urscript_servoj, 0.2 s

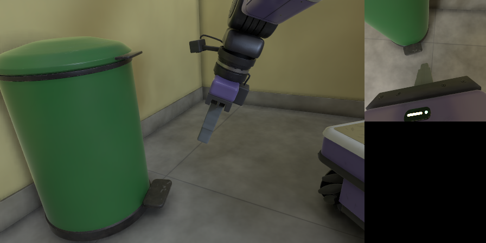R joints -16 41 119 95 -15 -67 -79, 592 -338 169, 30 -21 -93, -47 -88 4, 0. Torso joints 12. Camera 739 131 416, -19 -90 -39, -97 23 -7
servoj([-0.2851, 0.7110, 2.0828, 1.6513, -0.2613, -1.1715, -1.3771])
rq_move(255)
set_torso([0.012])

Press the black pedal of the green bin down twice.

servoj([-0.2985, 0.7462, 2.1429, 1.5557, -0.1775, -0.9887, -1.3355])
